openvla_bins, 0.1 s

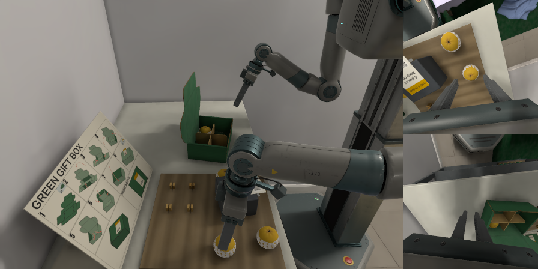R 169 -150 1238, -38 81 45, -20 40 -89, 22. L 62 251 674, -12 80 58, -20 55 -81, 77. Base. Camera 689, -1 -83 -56

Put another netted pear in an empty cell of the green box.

128 128 128 128 128 128 44 128 135 133 128 128 128 151 128 128 128
